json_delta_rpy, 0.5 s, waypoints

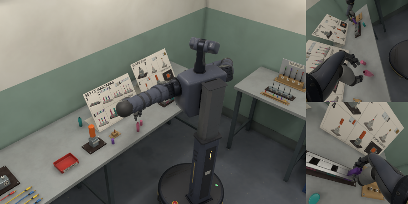R 526 -138 77, 3 -3 -100, 99 15 3, 14, tips 15 33 124, 24 62 125, 6 62 125, -10 43 56, -22 42 51. L 268 333 132, 0 0 -100, -66 75 0, 33, tips 15 -23 124, 24 -71 125, 6 -70 125, -10 -41 66, -22 -39 60. Base. Camera -1287 996 1494, 72 -36 -59, -45 -89 0

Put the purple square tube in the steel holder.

{"right": {"position": {"x": 0.2, "y": 0.1, "z": -12.6}, "rotation": {"roll": -0.1, "pitch": 0.0, "yaw": 0.0}, "grip": 0.00, "thumb": {"thumb_x": 2.3, "thumb_y": 18.8, "thumb_z": -6.9}, "index": {"index_x": -2.5, "index_y": -10.8, "index_z": -3.6}, "middle": {"middle_x": 0.0, "middle_y": -9.9, "middle_z": -4.2}, "ring": {"ring_x": -0.1, "ring_y": 0.3, "ring_z": -0.1}, "little": {"little_x": 0.7, "little_y": -0.8, "little_z": 0.4}}, "left": {"rotation": {"roll": 0.0, "pitch": -0.1, "yaw": 0.1}, "grip": 0.35, "thumb": {"thumb_x": 0.0, "thumb_y": 0.7, "thumb_z": -0.2}, "index": {"index_x": 0.0, "index_y": -0.1, "index_z": 0.1}, "middle": {"middle_x": 0.0, "middle_y": -0.2, "middle_z": 0.1}, "ring": {"ring_x": -0.1, "ring_y": -0.3, "ring_z": 0.2}, "little": {"little_x": 0.4, "little_y": 0.0, "little_z": -0.1}}}
